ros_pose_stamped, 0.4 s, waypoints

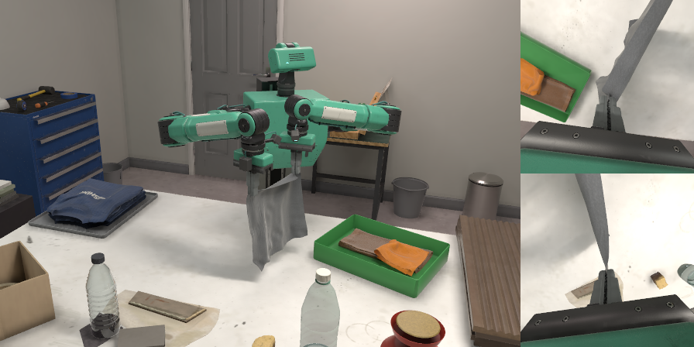R 687 -296 1135, -1 1 -100, 79 61 0, 2. L 546 -116 1139, 0 0 -100, -56 -83 0, 3. Base. Camera 1968 -614 1687, -90 24 -35, 25 97 2
right_pose: {position: {x: 0.6874, y: -0.2963, z: 1.1353}, orientation: {x: -0.440, y: -0.898, z: 0.000, w: 0.005}}
right_gripper: {position: 0.0020}
left_pose: {position: {x: 0.5464, y: -0.1155, z: 1.1387}, orientation: {x: -0.957, y: 0.291, z: 0.000, w: 0.002}}
left_gripper: {position: 0.0026}
base: {forward: 0.0000, left: 0.0000, turn_left: 0.000}

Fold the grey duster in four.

right_pose: {position: {x: 0.6871, y: -0.2973, z: 1.1353}, orientation: {x: -0.444, y: -0.896, z: 0.001, w: 0.005}}
right_gripper: {position: 0.0040}
left_pose: {position: {x: 0.5468, y: -0.1154, z: 1.1389}, orientation: {x: -0.957, y: 0.291, z: 0.000, w: 0.002}}
left_gripper: {position: 0.0019}
